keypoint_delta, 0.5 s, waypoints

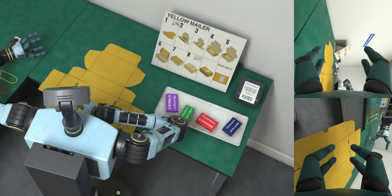R -234 1597 888, -56 67 49, -51 -74 44, 35, tips 19 -26 131, 19 26 131, -19 26 131, -19 -25 131. L -478 1562 1241, 89 0 46, 0 -100 -2, 100, tips 19 58 131, 19 -58 131, -19 -58 131, -19 58 131. Base. Camera 1692, 4 86 51, 100 -4 0

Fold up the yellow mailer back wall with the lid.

R501499499497498502501505498t500500500i500500500m500500500r500499500 L501500500500494500500503500t500500501i500499501m500499500r500500500 B474542424
